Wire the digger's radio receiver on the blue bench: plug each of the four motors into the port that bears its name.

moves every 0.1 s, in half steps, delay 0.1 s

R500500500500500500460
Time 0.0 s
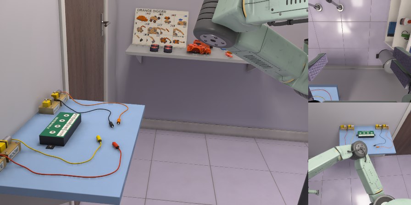C522 R578551343500600500492500400120e536514420

R491502505500504500460
R478508515501508499460
R456516530503516497460
R433524546506526497460
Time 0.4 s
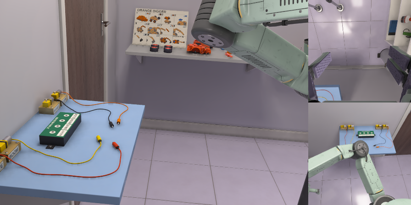C522 R573552346501600501486501401100e534516424

R414532561507534496460
R408534569507534496460
R407534573507534499460
R407534573506534500460
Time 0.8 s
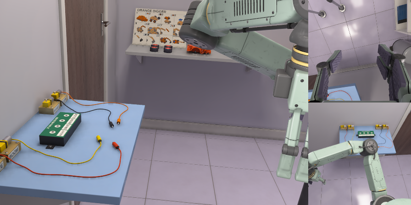C522 R554559361504600505462506408063e530521442

R407534573506534500461
R405534577506532500500
R410532576503530500500e508512585
R407532579501528501500e521490587
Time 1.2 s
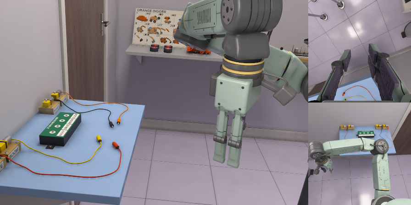C522 R534567377506600506441509420027e530525461

R408530580503528503500e523492580
R411528580503526503500e519508570
R412530585501526501500
R416530586501524501500
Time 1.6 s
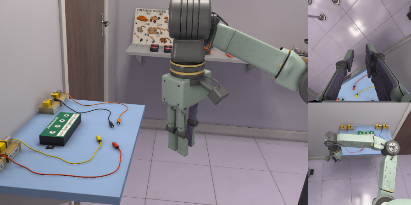C522 R513574397507600506425509435024e534526477

R419528586503522503500
R426526582503520503500
R442520564501516501500
R457516548501510501500
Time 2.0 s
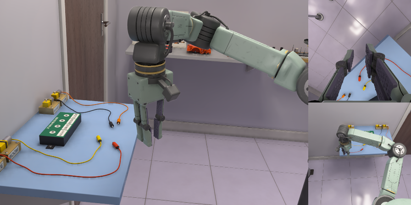C522 R499579413507600506417509446024e538530487

R478508526501504501500
hold
hold
R500500497
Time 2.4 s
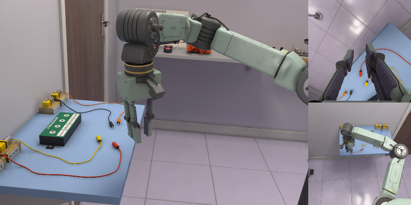C522 R497580415507600507416509446024e538531488

hold
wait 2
R500500497
hold
hold
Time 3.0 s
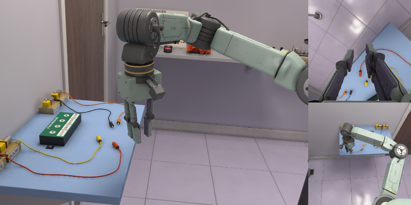C522 R497580414506600507416509446024e538531488

hold
R491502511500502500500
R479504525501506501500
R462510544500510503500
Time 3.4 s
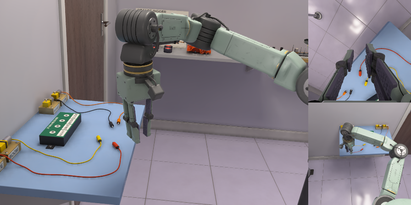C522 R494580418506600507415509449024e538531489

R448512559500510503500
R435516577500512506500
R432516582501512507500
R429520588501512507500
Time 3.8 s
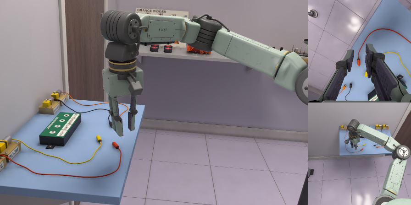C522 R481584434503600507410506456024e541533494

R432524582500510508500
R438530577500510508500
R449534566498510507500
R466534543
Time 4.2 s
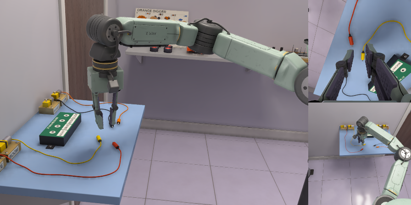C522 R469590449499600505407501463024e543537498

R481528523500504503500
R491516508
hold
hold
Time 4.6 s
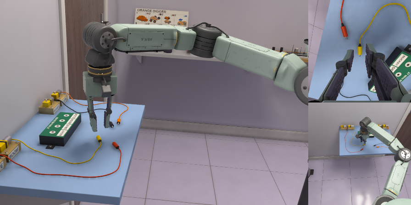C522 R467593451498600505407500464024e543539498

hold
hold
R500512500500500500494
R500526500
R500546500
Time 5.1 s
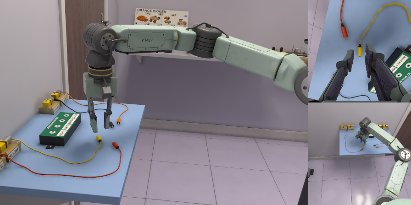C522 R467597451498600506407500464019e543540498

R497556500
R499552499
R499536499
R500518500
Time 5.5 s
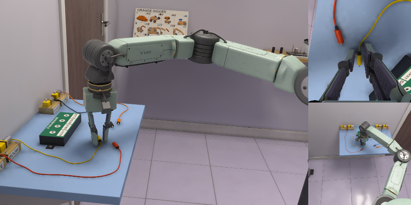C522 R467606451498600505407500464018e542545499

hold
hold
R501506501500500500482
hold
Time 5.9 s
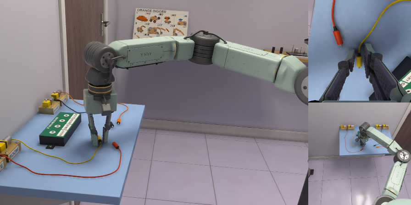C522 R467606451497600505407499464018e543545499

hold
hold
hold
hold
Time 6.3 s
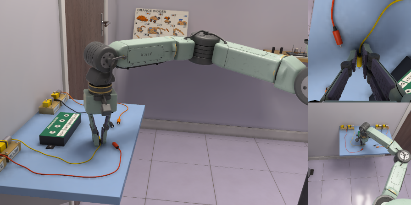C522 R467606451497600505407499464010e543545499

hold
hold
hold
hold
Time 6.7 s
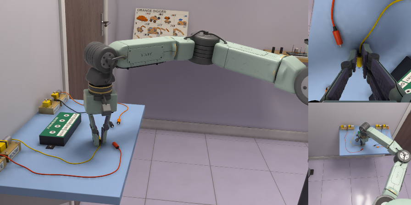C522 R467606451497600505407499464010e543545499

R501488501
R500470503494498500500
R493456507476496503500
R488454514457494507500
